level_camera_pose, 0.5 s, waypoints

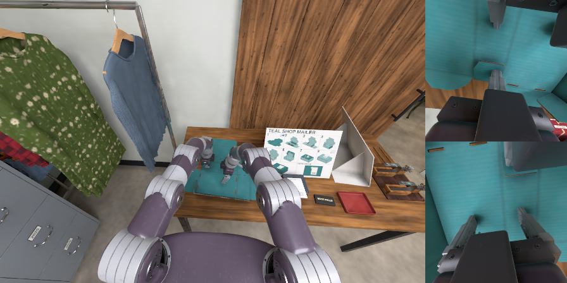R 67 889 529, -26 97 2, 7 0 100, 94. L -34 871 579, 0 100 2, -14 2 -99, 0. Base. Camera 907, 0 74 67, 100 0 0
R517722382474597502507500600094 L491718395500600502486502401000 B500500500

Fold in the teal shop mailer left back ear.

R516726382474597503507499600094 L492715395501600502486502401000
